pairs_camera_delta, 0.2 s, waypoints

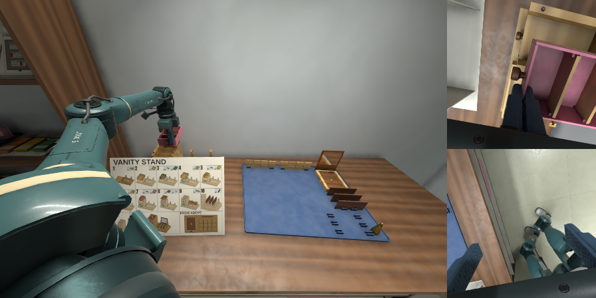R 432 174 109, 0 83 55, 0 55 -83, 110. L -238 -38 749, 1 83 56, 2 -56 83, 2. Base. Head 40 34. Camera 625, 0 -83 -56

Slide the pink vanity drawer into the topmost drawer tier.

R: position x=+0 y=+0 z=+0 rotation rx=+0.0 ry=-0.1 rz=-0.1 | L: position x=-30 y=+16 z=+3 rotation rx=-0.2 ry=+2.2 rz=+1.7 grip=-2 | base forward=+0 left=+0 turn_left=+0.0
